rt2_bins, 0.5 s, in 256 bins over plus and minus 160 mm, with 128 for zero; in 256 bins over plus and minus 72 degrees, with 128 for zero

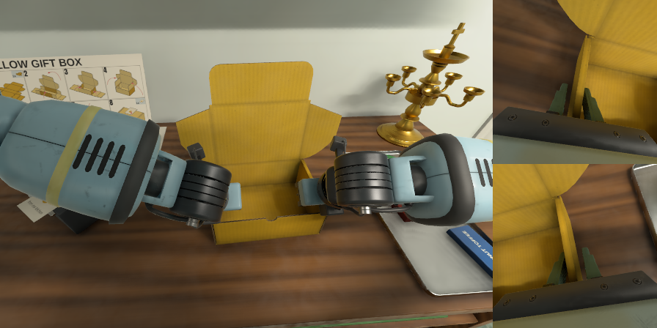R 520 -208 39, 56 -2 -83, -4 -100 0, 28. L 534 14 39, 56 -3 -83, -5 -100 0, 28. Base. Head -8 41. Camera 219 -12 428, 74 -11 -66, -14 -99 0

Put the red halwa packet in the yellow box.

0 124 126 187 129 161 128 190 124 130 188 130 161 129 189 128 128 128 128 128
